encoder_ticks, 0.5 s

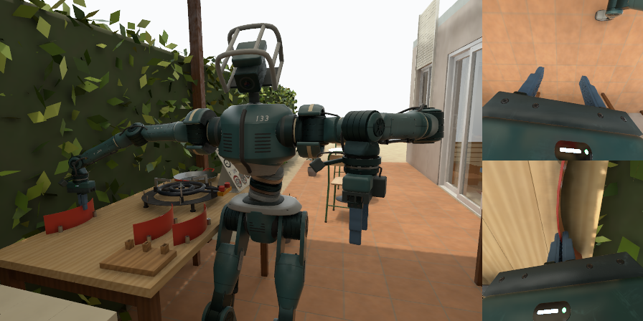R joints 84 94 -127 39 -54 65 -77, 154 -793 71, 0 1 -100, 23 -97 -1, 3. L joints 101 69 -97 102 -86 92 -66, 441 371 231, 0 0 -100, -99 14 0, 70. Torso joints 430. Base. Camera 1042 373 471, -91 -39 -16, -39 92 -3
3002,3116,608,2489,1437,2793,1173,3,3192,2838,945,3204,1070,3096,1296,70,430,0,0,2048

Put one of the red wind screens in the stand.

2992,3208,882,2694,1170,2904,1665,0,3192,2838,945,3204,1070,3095,1295,70,430,0,0,2048
